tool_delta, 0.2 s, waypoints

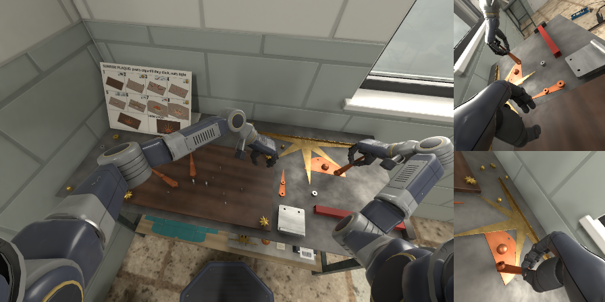R 479 588 392, -2 100 4, -37 -4 93, 0, tips 14 40 123, 22 49 122, 7 59 126, -10 43 56, -22 41 51. L 132 584 385, 4 100 0, -100 4 4, 29, tips 15 -25 124, 24 -69 126, 6 -69 126, -10 -40 66, -21 -39 60. Base. Head 0 53. Camera 680, 0 80 60, 100 0 0

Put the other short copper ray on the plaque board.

R501501499500500499500t499512495i500500500m499485492r501499500l500500500 L500501499500500500501t500500500m500500500r500500500l500500500 B499500417
